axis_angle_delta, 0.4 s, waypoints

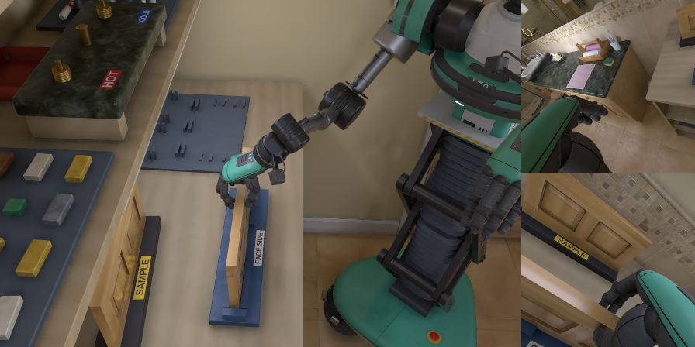R 595 -267 1043, 1 -2 -100, 63 -77 2, 22, tips 15 26 125, 24 62 126, 7 63 126, -10 38 59, -21 39 53. L 480 184 1291, 0 0 -100, -100 0 0, 96, tips 15 12 123, 21 -106 124, 4 -106 125, -13 -107 122, -28 -104 102. Base. Camera 1088 294 1836, -51 -51 -69, -70 71 0

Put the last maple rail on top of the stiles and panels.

right position: -1.6 1.9 6.2; rotation: -0.06 -0.53 0.85 0.2; gripper: 6.4; thumb: 0.0 -2.0 -0.1; index: -0.1 2.3 -0.1; middle: 0.0 2.2 -0.1; ring: 0.0 0.1 0.6; little: 0.0 0.0 0.4
left position: 0.0 0.0 0.0
base: 0.0 0.0 0.0
